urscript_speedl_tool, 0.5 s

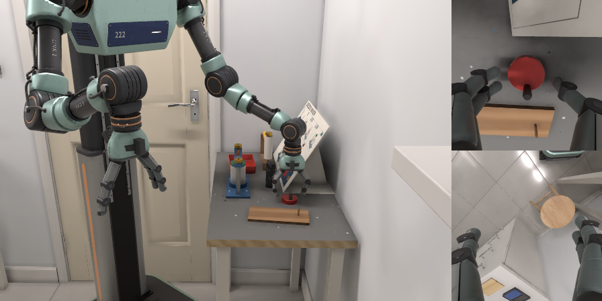R -197 379 772, 0 100 0, 64 0 77, 126, tips 0 -75 146, 12 74 147, -12 74 147. L 230 634 1317, 0 100 0, 99 0 -12, 71, tips 0 45 146, 12 -43 147, -12 -43 147. Base. Camera 672, 0 34 94, 100 0 0

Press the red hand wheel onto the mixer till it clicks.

speedl(in_tool([0.000, 0.000, 0.000, 0.00, 0.00, 0.00]), a=5) # right
rq_move(0) # right
set_thumb([0.000, 0.000, 0.000]) # right
set_index([0.000, 0.000, 0.000]) # right
set_middle([0.000, 0.000, 0.000]) # right
speedl(in_tool([0.000, -0.001, 0.033, 0.00, 0.00, 0.00]), a=5) # left
rq_move(137) # left
set_thumb([0.000, -0.011, -0.001]) # left
set_index([0.000, 0.007, -0.001]) # left
set_middle([0.000, 0.007, -0.001]) # left
set_base([0.000, 0.000, 0.000])
